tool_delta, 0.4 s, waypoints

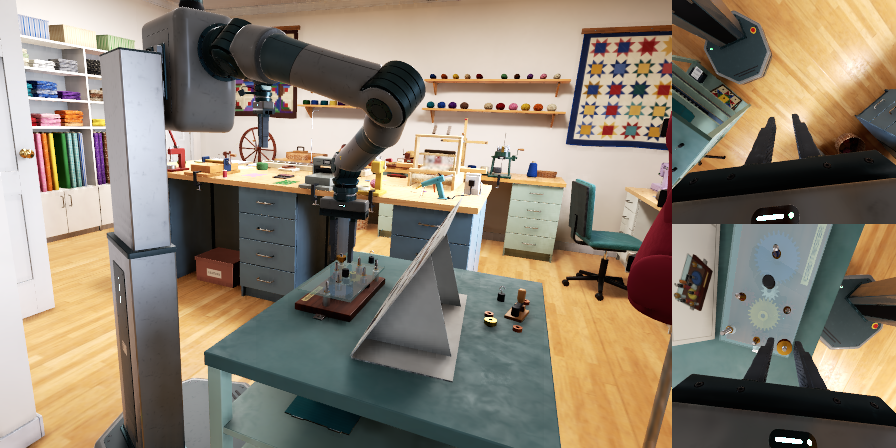R 32 372 1133, -1 100 0, -96 -1 28, 37. L -289 103 1714, 0 100 0, -46 0 89, 31. Base. Camera 442, 1 24 97, 100 -4 0

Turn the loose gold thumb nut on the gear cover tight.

R500500500501499500463 B500500500
